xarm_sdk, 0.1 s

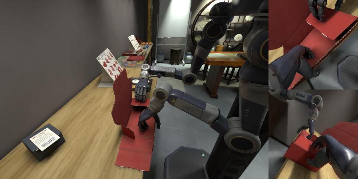R 436 -49 874, 0 49 -87, -1 87 49, 52, tips 15 13 124, 21 80 126, 4 80 125, -13 81 122, -27 83 109. L 366 113 824, -30 5 -95, -94 16 30, 50, tips 15 -11 124, 21 -75 124, 4 -78 124, -13 -82 122, -28 -83 109. Base. Camera 334 584 1317, 21 -84 -49, -97 -22 -4
right.set_servo_cartesian([436.3, -49.3, 874.3, 150.9, 0.1, -179.2])
right.set_gripper_position(464)
right.move_thumb(15.0, 12.9, 124.5)
right.move_index(21.0, 80.5, 125.5)
right.move_middle(4.0, 80.3, 125.4)
right.move_ring(-12.6, 81.1, 121.9)
right.move_little(-27.5, 83.3, 109.4)
left.set_servo_cartesian([366.5, 113.0, 824.2, 162.3, 0.0, -99.9])
left.set_gripper_position(441)
left.move_thumb(15.2, -11.4, 124.2)
left.move_index(21.1, -74.5, 124.2)
left.move_middle(4.2, -77.9, 123.9)
left.move_ring(-12.5, -81.7, 121.7)
left.move_little(-27.6, -83.5, 109.0)
base.move(0.0, 0.0, 0.0)

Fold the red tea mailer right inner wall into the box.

right.set_servo_cartesian([437.1, -49.0, 873.1, 151.0, 0.0, -179.2])
right.set_gripper_position(465)
right.move_thumb(14.7, 13.1, 124.8)
right.move_index(21.0, 80.4, 125.6)
right.move_middle(4.1, 80.3, 125.7)
right.move_ring(-12.6, 81.0, 121.9)
left.set_servo_cartesian([369.2, 112.9, 819.3, 159.2, 0.0, -100.4])
left.set_gripper_position(471)
left.move_thumb(15.3, -15.4, 124.2)
left.move_index(21.1, -83.5, 126.2)
left.move_middle(4.2, -81.9, 125.9)
left.move_ring(-12.6, -80.2, 121.3)
left.move_little(-27.7, -81.4, 108.9)
base.move(0.1, 0.0, 0.0)
